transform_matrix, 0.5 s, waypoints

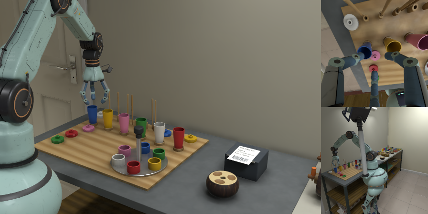R 529 170 138, 0 0 -100, -64 -76 0, 56, tips 0 -36 146, 31 18 147, -31 18 147. Base. Camera -617 -914 683, 79 51 -35, 55 -84 1
matrix: 0.765 -0.644 -0.002 0.529 -0.644 -0.765 0.000 0.170 -0.002 0.001 -1.000 0.138; gripper: 0.056; thumb: 0.000 -0.036 0.146; index: 0.031 0.018 0.147; middle: -0.031 0.018 0.147
base: 0.000 0.000 0.000

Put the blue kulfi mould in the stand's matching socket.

matrix: 0.788 -0.615 0.005 0.542 -0.615 -0.788 0.010 0.199 -0.002 -0.011 -1.000 0.129; index: 0.031 0.018 0.146
